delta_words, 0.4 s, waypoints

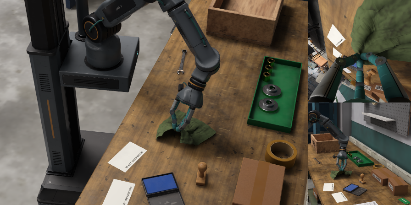R 97 1240 1306, -38 83 -41, 92 28 -29, 2, tips 0 -6 148, 9 6 147, -7 6 148. Camera 1316, 1 65 76, 100 -1 0

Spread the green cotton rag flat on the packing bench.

R right 20 up 14 away 20 tipnear 16 cw 3 tipleft 10 close 2t500512494i487492493m513491491
